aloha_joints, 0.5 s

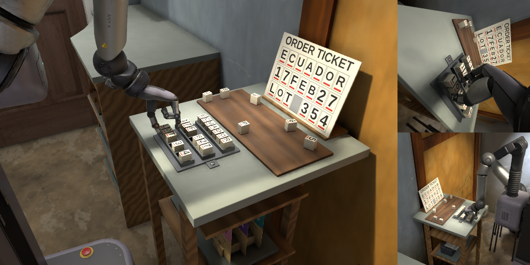R joints 137 -6 33 140 57 55 -46, 364 -61 842, 4 -34 -94, 99 11 1, 20, tips 12 17 105, 12 62 106, 6 37 57, -8 34 51. Torso joints 730. Base. Camera 210 -701 1261, 28 78 -55, 93 -36 -2
[2.400, -0.099, 0.567, 2.439, 0.987, 0.963, -0.803, 0.25, 0.012, 0.017, 0.105, 0.012, 0.062, 0.106, 0.006, 0.037, 0.057, -0.008, 0.034, 0.051, 0.730, 0.000, 0.000, 0.000]

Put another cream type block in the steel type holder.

[2.449, 0.056, 0.419, 2.262, 0.521, 0.597, -1.179, 0.28, 0.012, 0.015, 0.105, 0.012, 0.063, 0.106, 0.005, 0.037, 0.062, -0.008, 0.034, 0.055, 0.730, 0.000, 0.000, 0.000]
